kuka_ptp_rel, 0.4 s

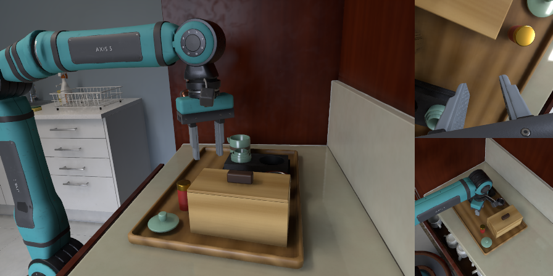R joints 2 -8 98 0 90 -125, 574 -14 103, 0 1 -100, -84 -55 0, 42. Camera 735 -555 311, -27 91 -30, 96 27 -6

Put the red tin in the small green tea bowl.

PTP_REL {A1 6.11, A2 -1.60, A3 1.63, A4 -0.19, A5 -0.07, A6 -17.48}
